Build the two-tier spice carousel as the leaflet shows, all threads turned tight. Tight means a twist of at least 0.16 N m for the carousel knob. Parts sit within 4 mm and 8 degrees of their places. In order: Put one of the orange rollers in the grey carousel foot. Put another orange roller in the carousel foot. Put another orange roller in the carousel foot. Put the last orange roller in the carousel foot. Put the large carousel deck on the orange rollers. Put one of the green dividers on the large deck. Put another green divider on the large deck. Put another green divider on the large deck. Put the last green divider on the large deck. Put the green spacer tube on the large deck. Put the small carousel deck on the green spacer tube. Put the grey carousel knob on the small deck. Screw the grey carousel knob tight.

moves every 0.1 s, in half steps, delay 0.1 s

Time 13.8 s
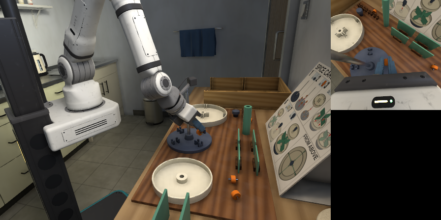C523 R523590410556578529547499412011e459459416

R496514504
R500506502
hold
hold
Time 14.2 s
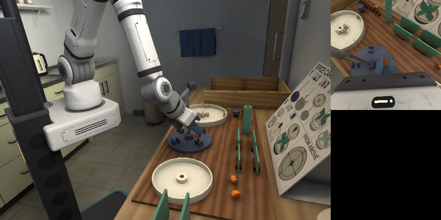C523 R522592411555578531548500412011e461460415

hold
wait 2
R500504498
R500510498
R500516498500500502500
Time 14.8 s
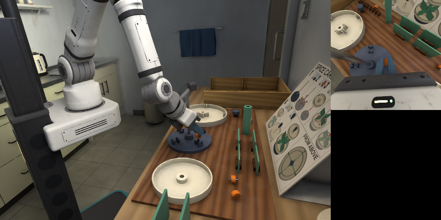C523 R522592410555578531548500412011e461461415

R500516500
R500518500
R500522500
R500520500
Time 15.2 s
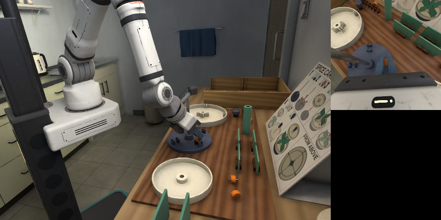C523 R522597410554578531548501412011e463464413

R500514500
R500506500
hold
R500502500
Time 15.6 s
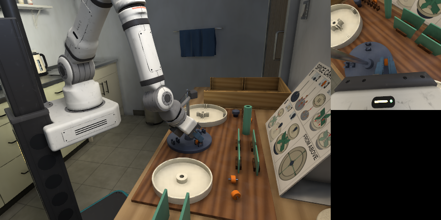C523 R522598410554578531548501412011e464465412

hold
hold
R500502500500500500525
hold
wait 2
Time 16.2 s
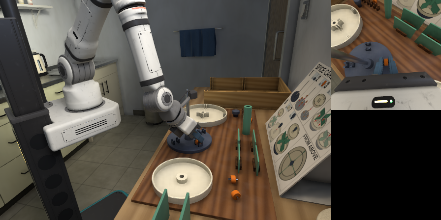C523 R522599410554578531548501412024e465465412

hold
hold
R498492498
R494480498
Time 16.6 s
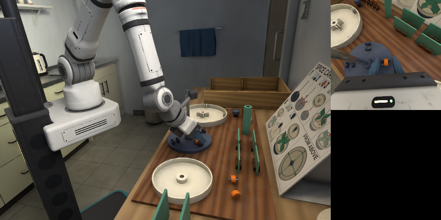C523 R522598410554578531548501412036e464465412

R494462488500504500500
R498444476500512498500
R511442456500522498500
R525456434500530498500
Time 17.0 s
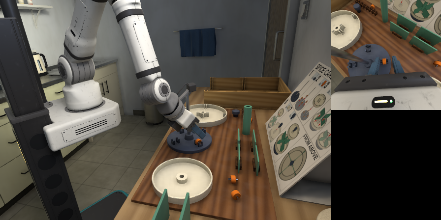C523 R522589406557578526541500409036e458459415

R537476418500534498500
R539490413500536498500
R535496412500536496500
R531500410500536496500
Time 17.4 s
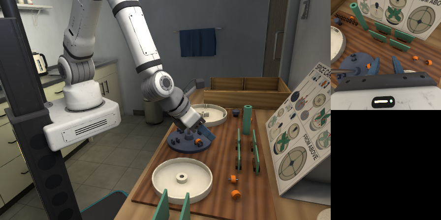C523 R528586391562577514521500402036e457459414

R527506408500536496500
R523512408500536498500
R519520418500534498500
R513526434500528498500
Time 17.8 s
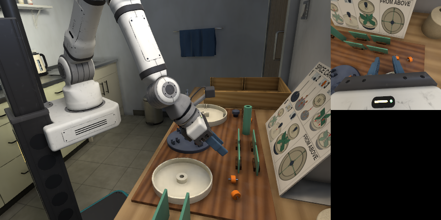C523 R534588371566575497494501400036e459465407

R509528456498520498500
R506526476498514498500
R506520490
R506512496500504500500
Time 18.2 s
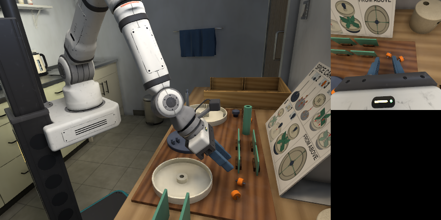C523 R536593365566575489484500401036e462469404

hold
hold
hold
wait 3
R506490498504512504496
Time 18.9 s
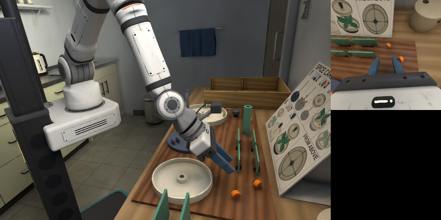C523 R536594365565575489483500401036e463470404

R514480498508522510500
R522474498508530514500
R524478496508532514500
R524486494504536512500
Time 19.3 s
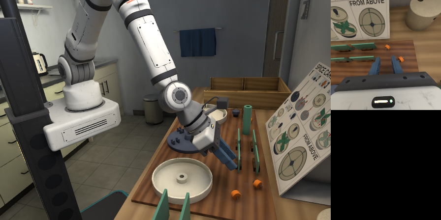C523 R538591364560579484471503404032e464467408

R524492494502536510500
R524496496500534508500
R520498496498530506500
R518500496496528504500
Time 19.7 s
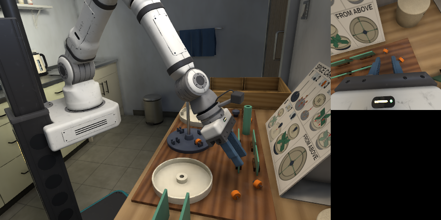C523 R544589363547583471446502416032e468467414

R520502496494530500500
R524506494490536496500
R526510492488538492500
R524514492488536490500
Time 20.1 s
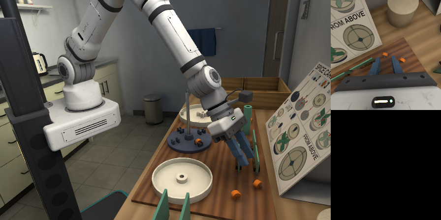C523 R548590362540581457429498430032e474470418

R516516492490530490500
R510516494492524492500
R506514494494516494500
R502512496496510496500
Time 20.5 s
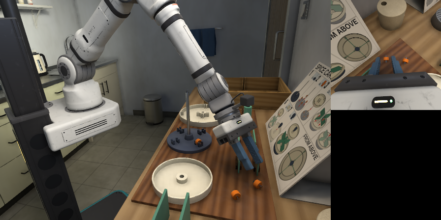C523 R551593361535576445416499445032e479475419

R500508496498506496500
hold
hold
hold
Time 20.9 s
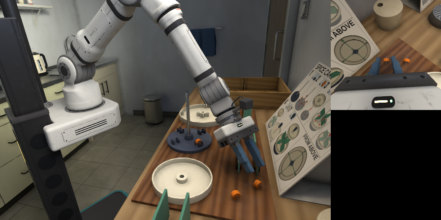C523 R551594360535574443414500448032e480476419

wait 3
R502518496
R506536492
R508550488
R508546488
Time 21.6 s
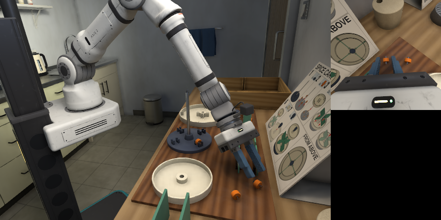C523 R552600359535574443414500448032e483481418

R504536490
R504524494
R502512496
hold
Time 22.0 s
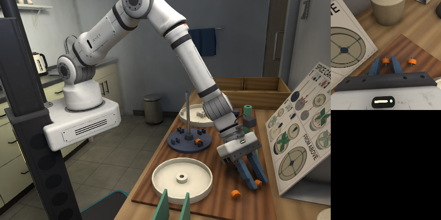C523 R553606357535574443414500448032e485485416

R500500500
hold
hold
R500500500500502500468
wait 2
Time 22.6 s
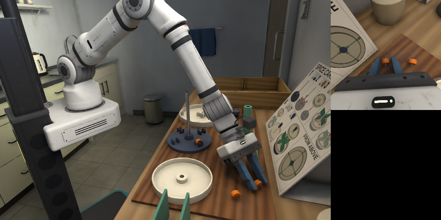C523 R553606357534574443414500449030e485486416

hold
hold
hold
R500490500
R500474500500498500500
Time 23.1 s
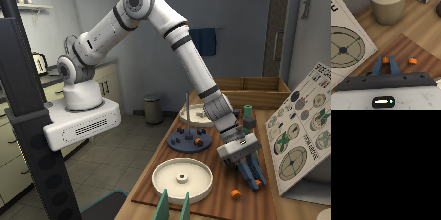C523 R553606357534574443414500449020e485485416

R496454506502490504500
R490442514504478508500
R482438524504470512500
R472446532504466514500
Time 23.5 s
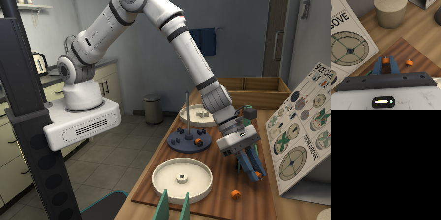C523 R552596359537576447420498441021e479476417

R465458540506464514500
R461466543506464514500
R459472545506464512500
R457476547506462510500
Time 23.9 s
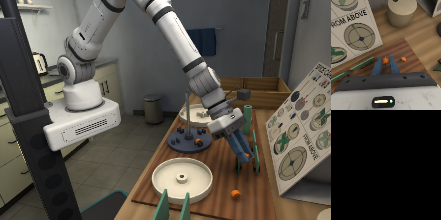C523 R545588367541582459437493423021e470465420

R455482549506462510500
R455486549506462510500
R455488551506462506500
R453490551506462504500
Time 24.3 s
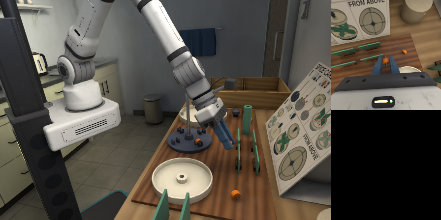C523 R538584375544585472457492410021e464460422

R453492551504462500500
R453496553504462500500
R453498553504460500500
R451500555504460498500
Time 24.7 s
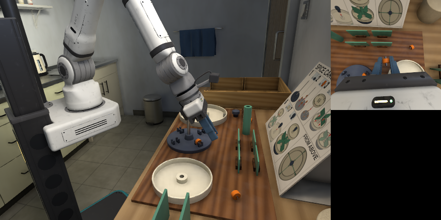C523 R529582386548587487482495402021e457454423

R449500555504460494500
R449504557504462494500
R447508557506462492500
R447512561506462490500
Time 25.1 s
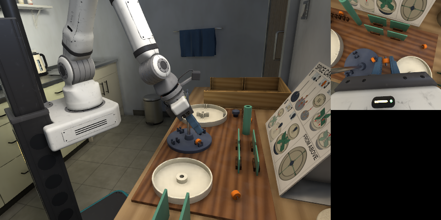C523 R517582398552585504512498401021e450451423

R445518561506464488500
R443526563506464486500
R449534557508468486500
R461538543508476488500
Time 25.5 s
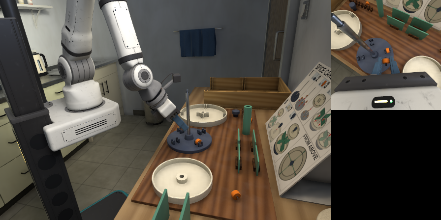C523 R508586409556581519534499406021e449451420

R478538528506482490500
R488532516504488492500
R496522506502492496500
R498512502502496498500
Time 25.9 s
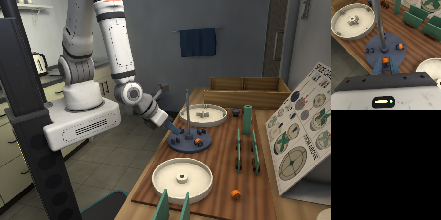C523 R502593416558575532547501412021e454458411

R500506500
hold
R500500500
hold
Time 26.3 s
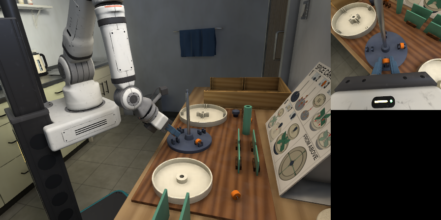C523 R502595416558575533548501412021e454459410

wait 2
R500504500
R500510500
R500516500
R500518500
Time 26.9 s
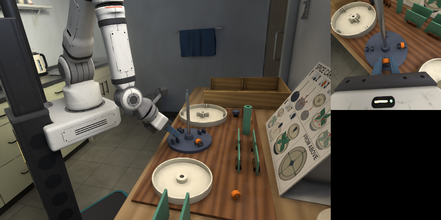C523 R502596416558575533548501412021e456461409

R500520500
R500522500
R500520500
R500516500
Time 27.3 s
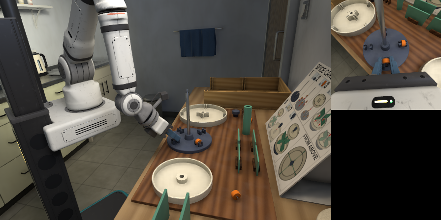C523 R502599416558575533548501412021e458463407

hold
hold
hold
R500500500500500500510
R500500500500500500508
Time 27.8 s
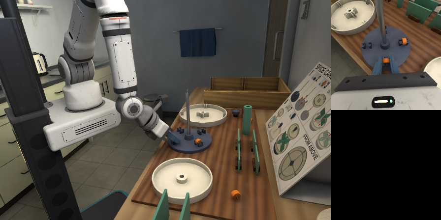C523 R502602416558575533548501412021e459465406

hold
hold
R498498500
R496484498
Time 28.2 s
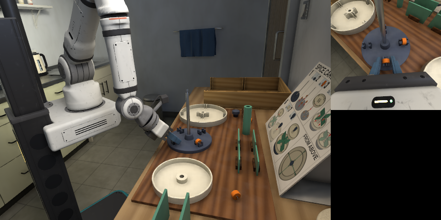C523 R502602416558575533548501412029e459465406

R492470496498498498500
R488454502494490494500
R486444512492480492500
R488444524488470488500
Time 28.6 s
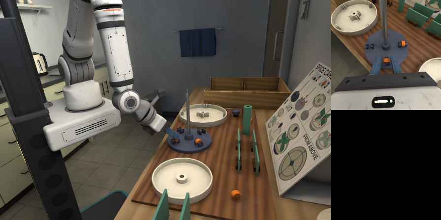C523 R500593417558574534554496416029e453458410

R492448534486466488500
R495456540486462488500
R499458540488462488500
R501460538488462486500
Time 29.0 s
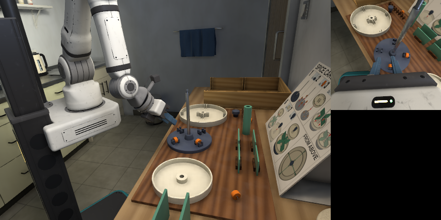C523 R498584424555572541572484432029e448452417

R503462538488464486500
R503466538488464488500
R503468538488462488500
R506470536486462488500
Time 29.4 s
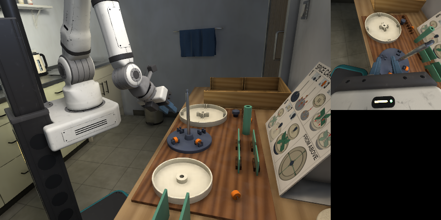C523 R499578431551571548583473451029e445448423

R508472536486462488500
R508472534488462488500
R508474532488462488500
R510476532488464488500
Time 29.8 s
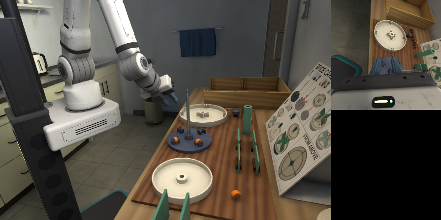C523 R500571438543572554590461481029e443445430

R512478534488464488500
R512478532488462488500
R512478530488462488500
R512480530488462488500
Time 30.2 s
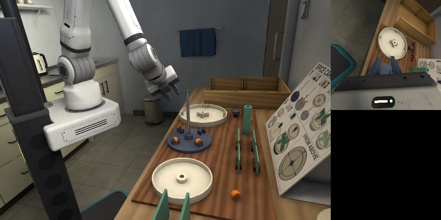C523 R503567445534574558588453508029e442443435

R514482530488462488500
R516482528488462488500
R516482528488464488500
R516484526488464488500
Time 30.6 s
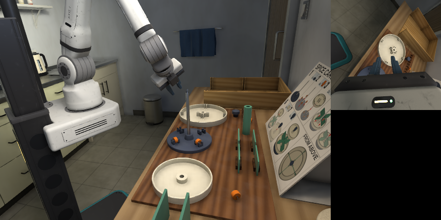C523 R505564450526576559579448532029e442442439

R516486526488462490500
R518486526488462490500
R520488526488462490500
R520488524488462488500
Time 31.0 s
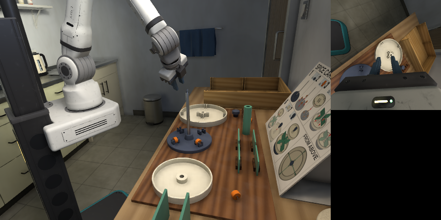C523 R509561455516580558564446555029e443442442

R522490524488462490500
R524490524488462490500
R524492524488462490500
R526492520488462490500
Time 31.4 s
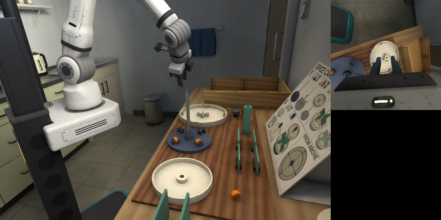C523 R514559461506584554539448576029e447443446

R526494520488462490500
R528494520488464490500
R530496520486464490500
R532496518486462490500
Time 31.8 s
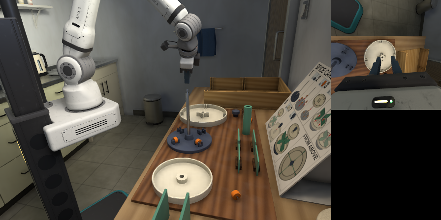C523 R519557465499588547515454588029e450444449

R532500516486462492500
R534502514486462492500
R536502514486462492500
R538504515486462492500
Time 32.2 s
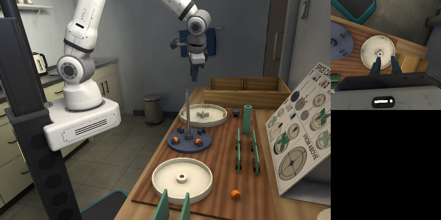C523 R526558468493593537487463592029e456447453

R538506513486464492500
R540508511484464494500
R542508511484462494500
R544510509484462494500
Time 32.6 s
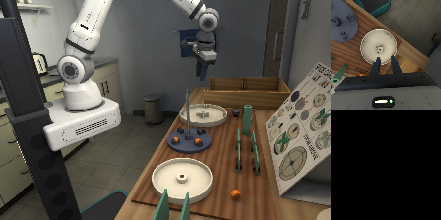C523 R534559471489596524462473589029e463451456

R544512507484464494500
R544514503482464494500
R546518501482464496500
R550520499480464496500
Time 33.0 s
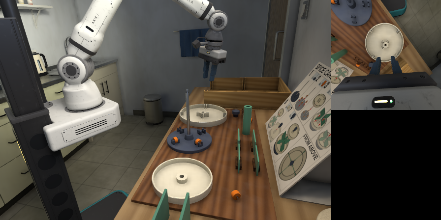C523 R543562471488599510440485578029e470456460

R550522499480464496500
R550522497480464498500
R550526493478464498500
R552528489478466500500
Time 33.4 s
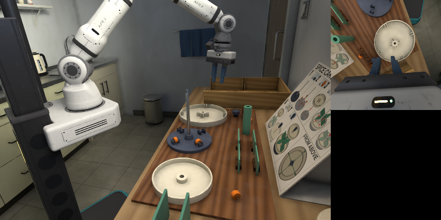C523 R554567471489599493422496562029e478464465

R552530487476466500500
R552534485476466502500
R552536483476466502500
R552538479474468504500
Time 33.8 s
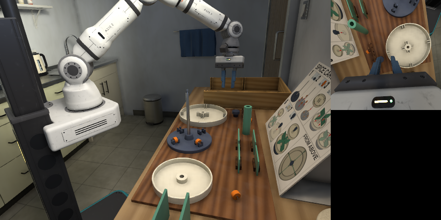C523 R564573468492596475409503541029e487474469

R552540475474468504500
R550546473474468504500
R548548471472470506500
R546550467472472506500
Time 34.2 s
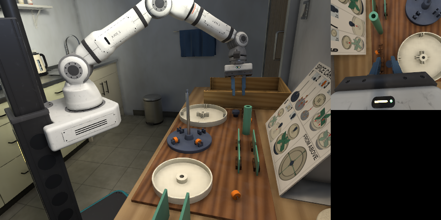C523 R574582462496590456402505520029e495487473

R542550465472472508500
R532544468476476508500
R522536474480480508500
R512524482486486506500
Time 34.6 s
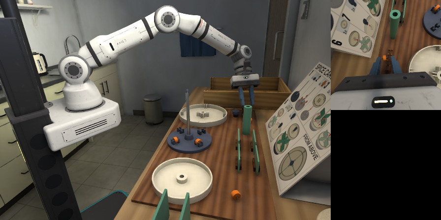C523 R581590457499582443400502504029e499498474

R506516488490492504500
R502508494
R500506498498498500500
hold
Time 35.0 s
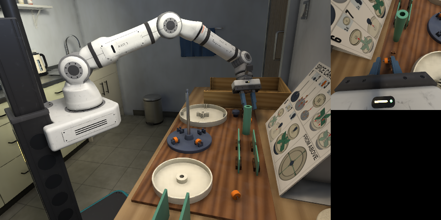C523 R582594455501578438400500499029e501503475

hold
hold
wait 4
R500512496498500500496
R500526492
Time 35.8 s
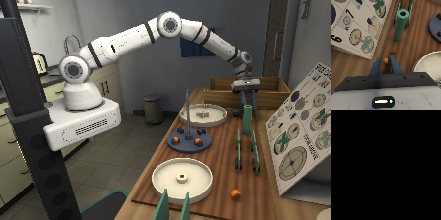C523 R582594455501578437400500498029e501504475

R500536488
R500534488
R500528490
R500520494
